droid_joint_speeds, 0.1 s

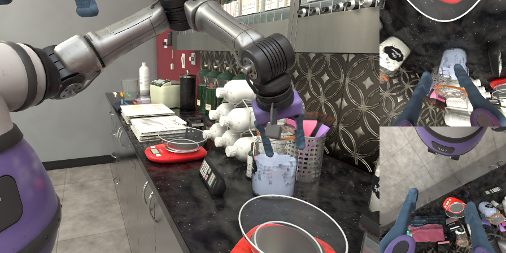R joints 141 6 -90 86 -39 98 -96, 306 36 406, 0 0 -100, 0 100 0, 100. L joints -49 138 38 99 -90 79 -24, 531 406 158, 15 48 -86, -91 -27 -31, 49. Torso joints 278. Camera 596 -212 354, -41 88 -26, 91 42 1

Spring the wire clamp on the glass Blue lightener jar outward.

[0.00, -0.02, 0.00, -0.02, 0.00, 0.00, 0.00, 0.00, 0.01, -0.02, -0.01, 0.01, -0.01, -0.01, 0.00, 0.51, 0.001]
